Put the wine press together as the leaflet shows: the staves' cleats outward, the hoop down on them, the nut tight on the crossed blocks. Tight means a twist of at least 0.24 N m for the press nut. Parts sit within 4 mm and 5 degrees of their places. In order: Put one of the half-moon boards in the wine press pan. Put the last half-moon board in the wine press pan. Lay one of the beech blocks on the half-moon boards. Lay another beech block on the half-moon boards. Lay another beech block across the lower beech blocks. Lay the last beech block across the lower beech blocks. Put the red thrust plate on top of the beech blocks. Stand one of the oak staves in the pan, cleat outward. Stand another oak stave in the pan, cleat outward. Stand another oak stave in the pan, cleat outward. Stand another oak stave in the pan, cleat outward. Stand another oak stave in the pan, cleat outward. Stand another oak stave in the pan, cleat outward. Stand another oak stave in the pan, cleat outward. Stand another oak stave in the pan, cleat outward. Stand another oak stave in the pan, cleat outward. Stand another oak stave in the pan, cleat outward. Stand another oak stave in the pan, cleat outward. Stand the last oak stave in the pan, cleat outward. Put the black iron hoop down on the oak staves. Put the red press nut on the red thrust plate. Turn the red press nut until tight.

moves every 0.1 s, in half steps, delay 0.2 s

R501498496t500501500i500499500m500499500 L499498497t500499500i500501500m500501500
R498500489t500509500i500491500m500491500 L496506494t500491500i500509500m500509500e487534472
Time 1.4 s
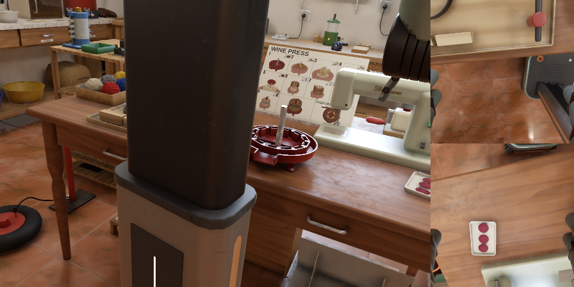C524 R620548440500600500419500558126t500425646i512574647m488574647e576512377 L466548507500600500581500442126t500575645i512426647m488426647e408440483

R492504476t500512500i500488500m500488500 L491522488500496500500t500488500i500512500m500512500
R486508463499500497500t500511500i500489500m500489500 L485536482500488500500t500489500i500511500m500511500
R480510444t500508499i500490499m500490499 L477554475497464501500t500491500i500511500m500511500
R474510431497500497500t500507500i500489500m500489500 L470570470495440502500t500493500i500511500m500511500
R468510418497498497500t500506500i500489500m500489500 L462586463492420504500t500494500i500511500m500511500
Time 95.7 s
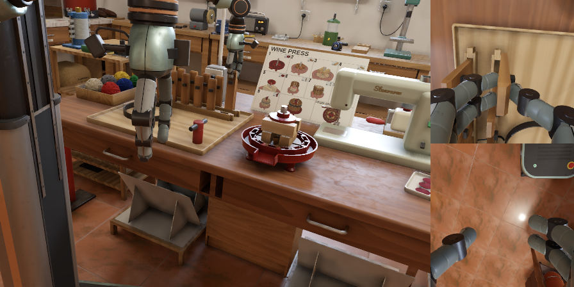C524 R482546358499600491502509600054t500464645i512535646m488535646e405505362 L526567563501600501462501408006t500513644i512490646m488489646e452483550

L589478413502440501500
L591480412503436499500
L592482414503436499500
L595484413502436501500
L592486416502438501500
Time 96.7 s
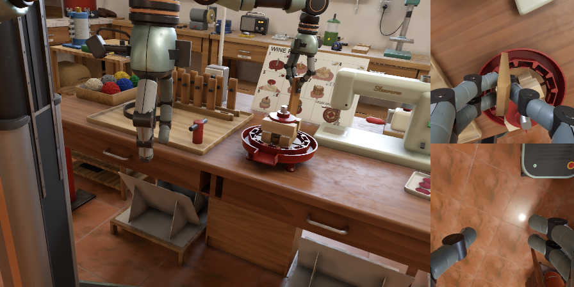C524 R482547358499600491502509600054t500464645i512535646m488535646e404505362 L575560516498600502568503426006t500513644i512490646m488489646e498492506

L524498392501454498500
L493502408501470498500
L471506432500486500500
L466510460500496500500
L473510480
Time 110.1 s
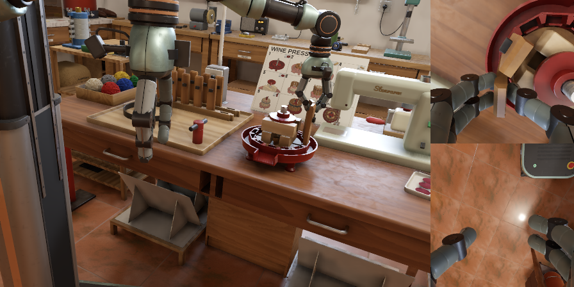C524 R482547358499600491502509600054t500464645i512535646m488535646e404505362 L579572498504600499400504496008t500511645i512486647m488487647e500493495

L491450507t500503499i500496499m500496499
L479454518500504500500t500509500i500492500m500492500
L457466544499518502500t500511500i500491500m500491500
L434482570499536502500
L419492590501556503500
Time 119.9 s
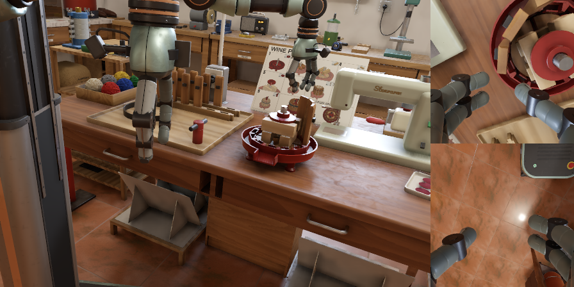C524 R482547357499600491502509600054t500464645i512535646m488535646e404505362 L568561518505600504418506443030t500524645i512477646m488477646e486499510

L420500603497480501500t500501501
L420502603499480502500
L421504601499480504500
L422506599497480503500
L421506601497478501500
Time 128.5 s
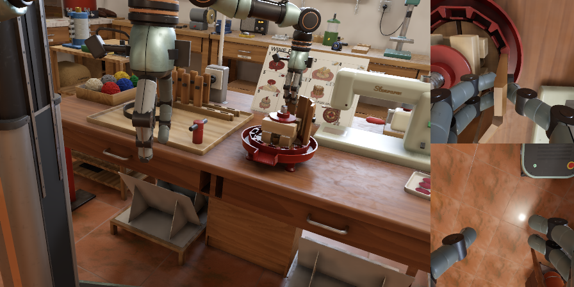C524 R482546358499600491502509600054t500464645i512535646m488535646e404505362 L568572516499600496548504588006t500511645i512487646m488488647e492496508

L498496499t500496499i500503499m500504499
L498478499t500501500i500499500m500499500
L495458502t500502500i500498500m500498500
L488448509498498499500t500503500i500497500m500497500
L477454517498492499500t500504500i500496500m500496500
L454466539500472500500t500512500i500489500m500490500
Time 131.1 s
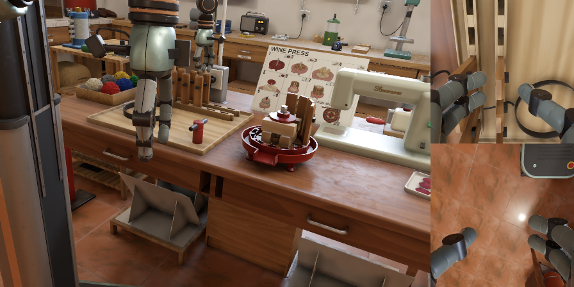C524 R482546358499600491502509600054t500464645i512535646m488535646e405505362 L493570586500600499454500411033t500526646i512476646m488476647e442453565

hold
hold
hold
L498506499t500495500i500505500m500506500
L498516499502498501500
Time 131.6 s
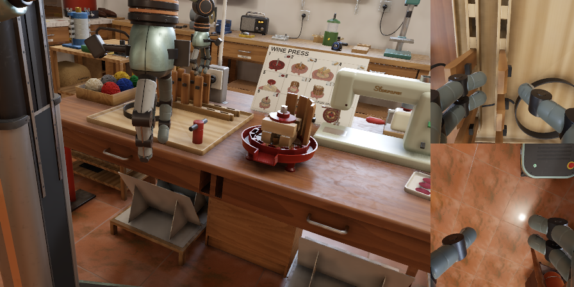C524 R482546358499600491502509600054t500464645i512535646m488535646e405505362 L491571587500600500454500411033t500526646i512476646m488476647e441456564

L501522498t500495500m500506500
L501524496t500495500i500505500m500506500
L499522497t500495500i500505500m500506500
L499520497t500495500i500505500m500506500
L499516497t500495500i500505500m500506500
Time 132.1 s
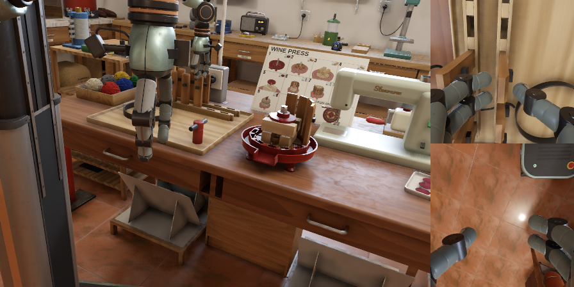C524 R482546358499600491502509600054t500464645i512535646m488535646e405505362 L491577587500600500455500411018t500518646i512482647m488484647e438466560

L499514497t500495500i500505500
L499508497t500495500i500505500
L501502498t500496498i500502499m500505498
Lt500489494i500508496m500511495
L498496499t500483491i500512494m500516493
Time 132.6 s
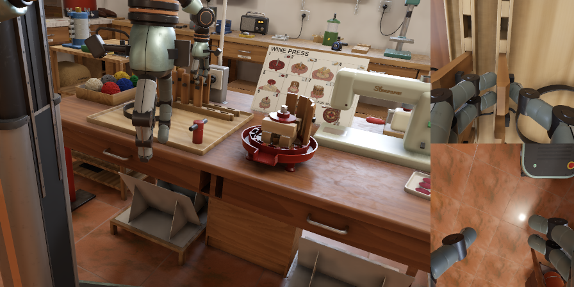C524 R482546358499600491502509600054t500464645i512535646m488535646e405505362 L491581587500600500455500411009t500514646i512487647m488488647e438471558

L498478499t500484492i500511495m500514494
L501458498t500482491i500513495m500516493
L505450493t500481490i500514494m500517492
L510450484500504500500t500480490
L530462464500518500500
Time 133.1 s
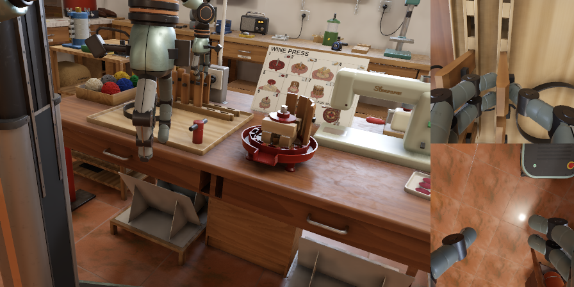C524 R482546358499600491502509600054t500464645i512535646m488535646e405505362 L492574587500600501455500411006t500512645i512488646m488489647e439461562

L553474442499538502500i500515494
L571480426500566500500m500518492
L576482419500590500500
L578486418500602500500
L578488420501604498500
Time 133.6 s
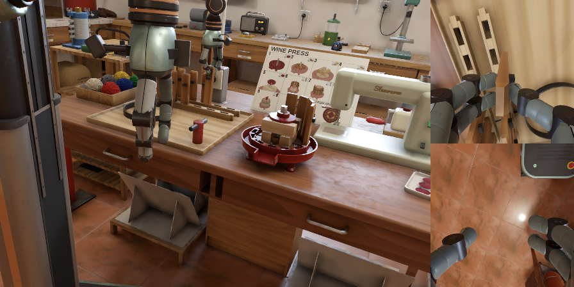C524 R482546358499600491502509600054t500464645i512535646m488535646e405505362 L506567572500600501419500441006t500512644i512489646m488489647e442463562

L576488419501604498500
L577488417499604497500
L578488420499604497500
L578490418501606498500
L577490417501606498500
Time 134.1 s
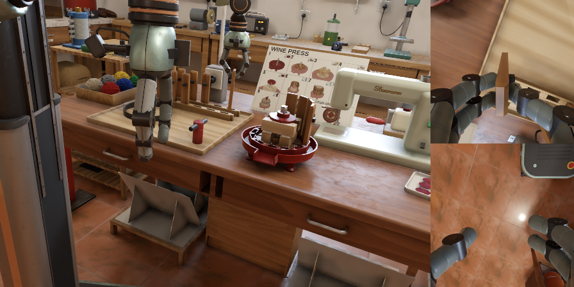C524 R482546358499600491502509600054t500464645i512535646m488535646e405505362 L527565550502600499406502533006t500512644i512489646m488489647e449486548

L576490419498604499500
L575490421498602499500
L575492421499598497500
L566492428501574498500
L556494439500548500500t500481491i500514494m500517492
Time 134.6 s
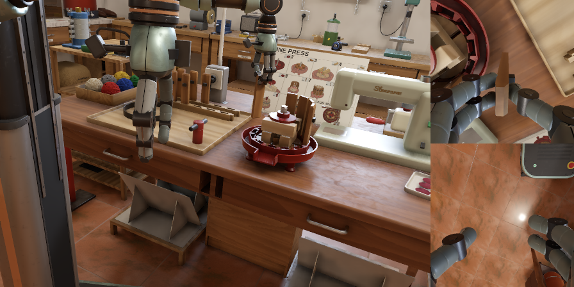C524 R482546358499600491502509600054t500464645i512535646m488535646e405505362 L548563528501600497472504596006t500512644i512488646m488489647e468500526

L539498457500526500500
L522500474501512498500
L509500488
hold
hold
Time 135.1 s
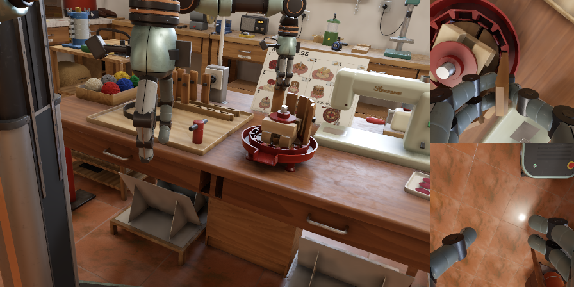C524 R482547358499600491502509600054t500464645i512535646m488535646e404505362 L558563518501600497496503600006t500512645i512488646m488489647e478501515

hold
hold
hold
hold
L496498501
hold
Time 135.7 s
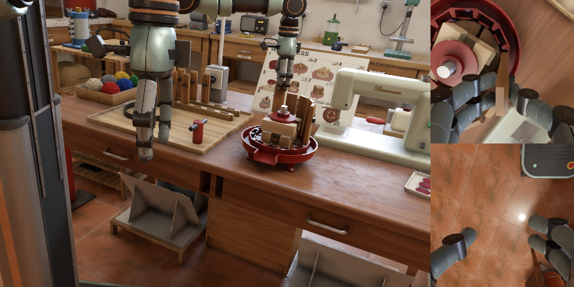C524 R482547358499600491502509600054t500464645i512535646m488535646e405505362 L558563518501600497496503600006t500512645i512488646m488489647e478501515

hold
hold
L498502499499502502500
L498504499497506503500
L499504497
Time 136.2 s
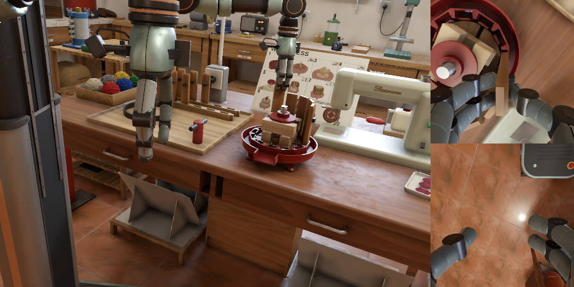C524 R482546358499600491502509600054t500464645i512535646m488535646e405505362 L557563518500600496496504600006t500512645i512488646m488489647e478501515

L498502499
L496502499
L496502499
L498506499
L498512499
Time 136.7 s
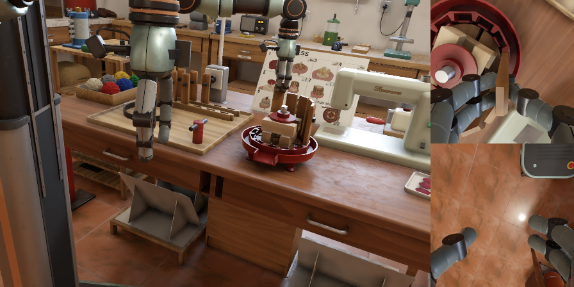C524 R482546358499600491502509600054t500464645i512535646m488535646e405505362 L557565518499600495498505600006t500512645i512488646m488489647e478501515

L499520497
L498524499t500482491
L498524499
L498522499
L498512499
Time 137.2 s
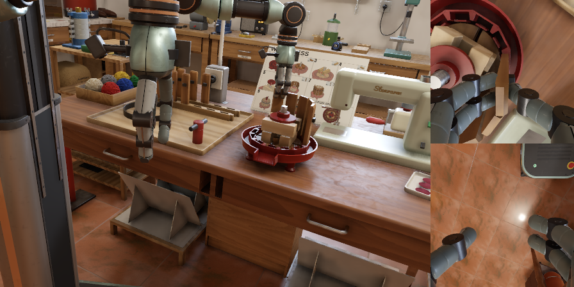C524 R482547358499600491502509600054t500464645i512535646m488535646e405505362 L557571518499600495498505600006t500512645i512488646m488489646e479502513

hold
hold
Lt500486494i500511495m500513494
L498494499t500495498i500504498m500505498
L498476499t500501500i500499500m500499500
L497458501t500502500i500498500m500498500
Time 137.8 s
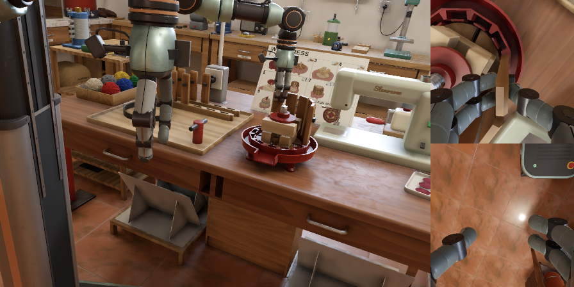C524 R482547358499600491502509600054t500464645i512535646m488535646e405505362 L557572518499600495498505600007t500513645i512488646m488489647e479502513

L491450507t500503500i500497500m500497500
L482454519502494501500t500504500i500496500m500496500
L464466547502474501500t500511500i500490500m500488500
L446480574500452500500t500509500
L431492592500426500500
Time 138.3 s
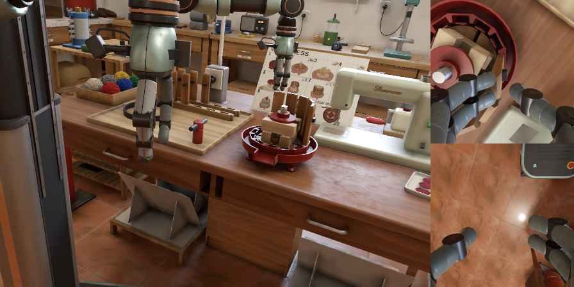C524 R482547358499600491502509600054t500464645i512535646m488535646e405505362 L554562523500600496490504599018t500519645i512483646m488483647e474501520

L427498597502406501500
L427500597502396501500m500499500
L428502595502394501500
L427504597501394503500
L427506597499394502500
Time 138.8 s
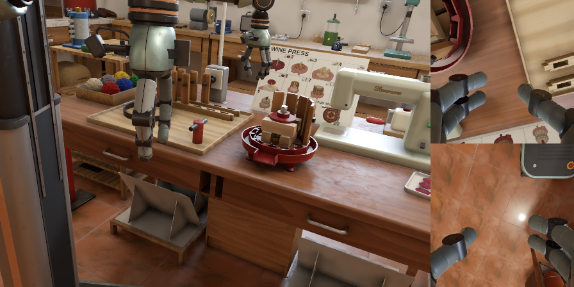C524 R482546358499600491502509600054t500464645i512535646m488535646e405505362 L536562549502600499420502560032t500525645i512476646m488475647e456489544

L428506595499396502500
L428508595501396503500
L429508596501396503500
L430510594500398500500
L430510594500398500500
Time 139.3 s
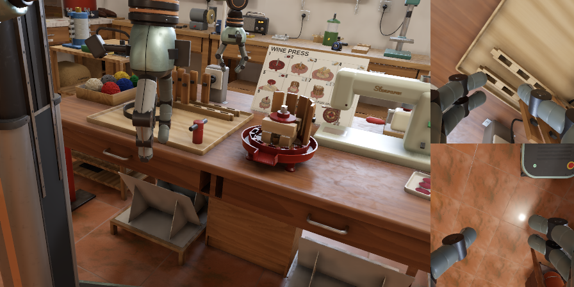C524 R482546358499600491502509600054t500464645i512535646m488535646e405505362 L517564575500600500405500467032t500525645i512476646m488475647e447471558

L431514590499406502500
L440516578499430502500
L453518560502458501500
L469518540502480501500
L482516521502492501500
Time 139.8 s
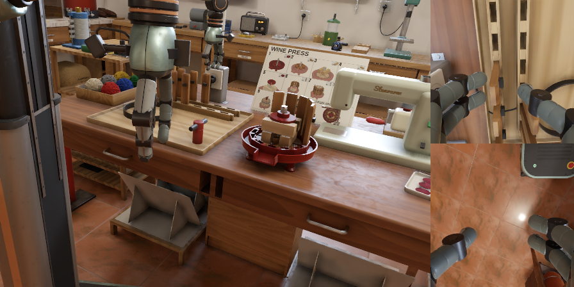C524 R482546358499600491502509600054t500464645i512535646m488535646e405505362 L501569598500600499451499413032t500525645i512476646m488475647e446467560

L491508507
hold
L499498497
hold
hold
hold
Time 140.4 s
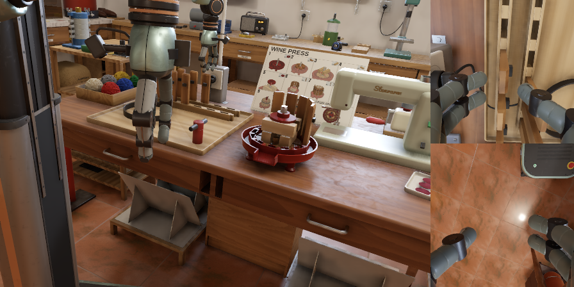C524 R482546358499600491502509600054t500464645i512535646m488535646e405505362 L499571601499600500454500411032t500525645i512476646m488475647e447470559

hold
L499496496
hold
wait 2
L498506499t500496501i500504501m500506500
L498516499
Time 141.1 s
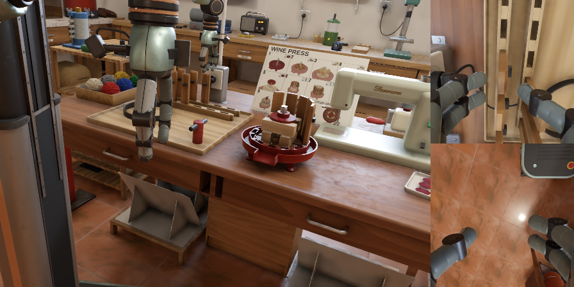C524 R482546358499600491502509600054t500464645i512535646m488535646e405505362 L499571601499600500454500411032t500525645i512476646m488475647e446470559

L499522497t500496500i500505500
L499526497501500498500t500495500i500506500m500506500
L499524497t500494500i500506500m500506500
L499520497i500506500m500506500
L499518497500500500500t500495500i500506500m500506500
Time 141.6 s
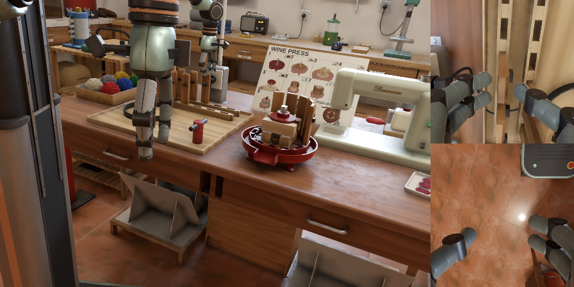C524 R482546358499600491502509600054t500464645i512535646m488535646e405505362 L499577601500600500454500411018t500518646i512483647m488483647e449476555

L499514497t500494500i500506500m500505500
L499508497t500497499i500503499m500503499
Lt500490495i500508496m500508496
L498500499t500483491i500513493m500514493
L498496499i500512495
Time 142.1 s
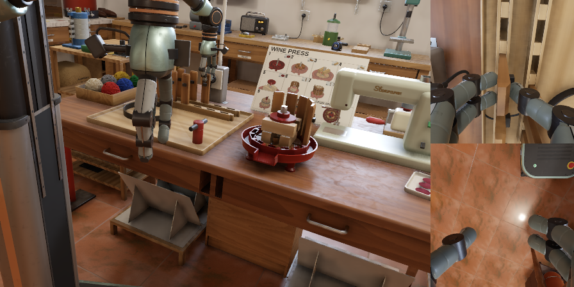C524 R482546358499600491502509600054t500464645i512535646m488535646e405505362 L499581601500600500454500411008t500514646i512488647m488488647e452479553

L498478499t500482491i500513494m500514494
L499460497t500480490i500515493m500515493
L499450496m500516493
L504450489500502500500
L517462466500510500500
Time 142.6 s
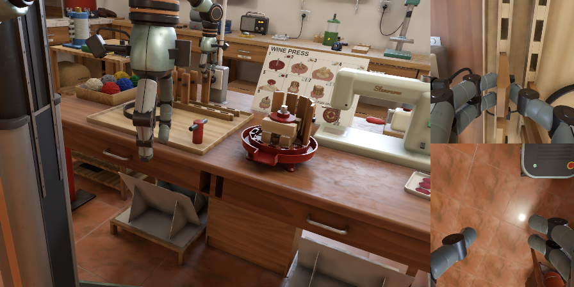C524 R482546358499600491502509600054t500464645i512535646m488535646e405505362 L499575601500600500454500411006t500512645i512489646m488489646e448473557

L532472439498522499500
L548478413500546500500
L557482400501570498500
L560484392501584498500
L558484391501586498500
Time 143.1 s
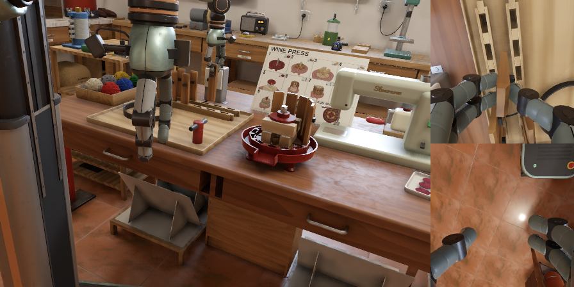C524 R482546358499600491502509600054t500464645i512535646m488535646e405505362 L509568583501600500427501432006t500512645i512489646m488489646e445467560

L561484388501590498500
L561486390499590497500
L562488393499590497500
L563488391501590498500
L561488390501588498500
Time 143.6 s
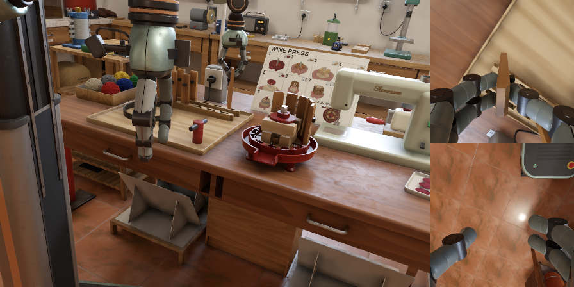C524 R482546358499600491502509600054t500464645i512535646m488535646e405505362 L525565554503600499400503507006t500512645i512489646m488489646e448482551

L561488388499590497500
L560490392498586499500
L555492401500576500500
L544494418501554498500
L534496436501532498500
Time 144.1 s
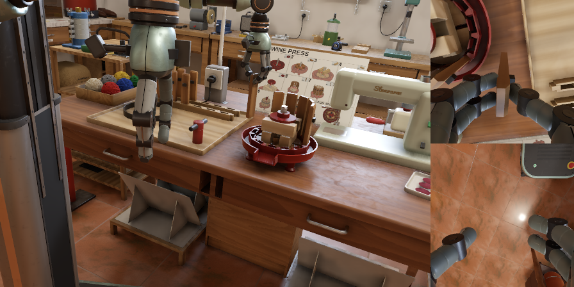C524 R482546358499600491502509600054t500464645i512535646m488535646e405505362 L541562526502600497435504576006t500512645i512489646m488489646e460500529

L523498455500516500500
L515500471
L505500487
L499498496
hold
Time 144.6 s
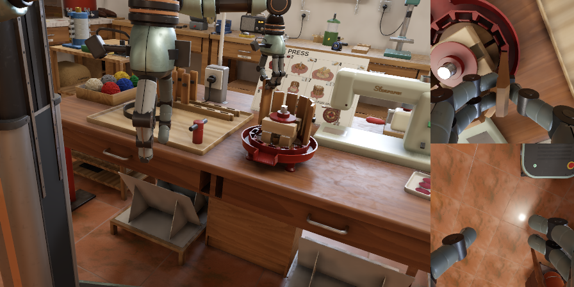C524 R482547358499600491502509600054t500464645i512535646m488535646e405505362 L547562515502600497447504585006t500512645i512489646m488489646e466504518

L498498499
hold
hold
L496498501
L496500501
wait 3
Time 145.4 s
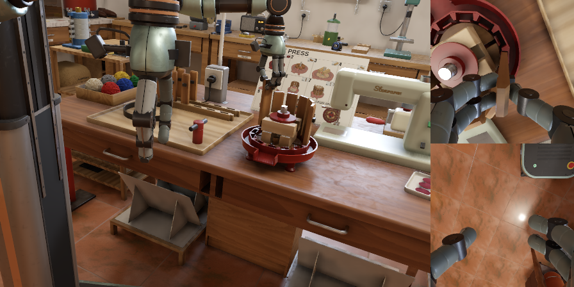C524 R482547358499600491502509600054t500464645i512535646m488535646e405505362 L547563515502600497447504585006t500512645i512489646m488489646e466504518

L498500499
L500504500502498501500
L501508498
L499512497
L498514499
L497516501
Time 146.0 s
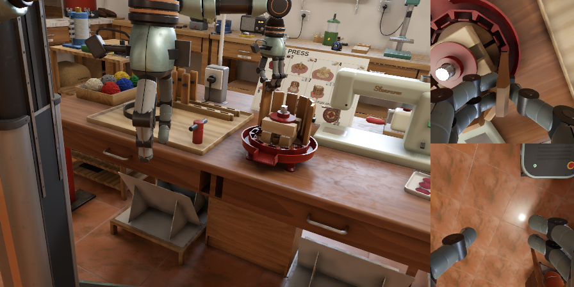C524 R482547358499600491502509600054t500464645i512535646m488535646e405505362 L547564515502600497446503584006t500512645i512489646m488489646e467505516

L498520499
L498524499
L498524499
L498520499503500499500
L498512499
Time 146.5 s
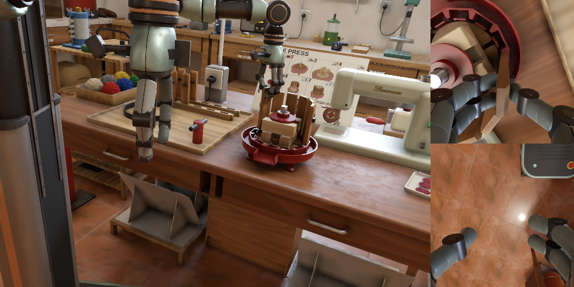C524 R482546358499600491502509600054t500464645i512535646m488535646e405505362 L547570515501600497447503584006t500512645i512489646m488489646e467505515

L496504499
hold
hold
L498498499t500485493i500511496m500512495
L498494499t500495498i500504499m500504499
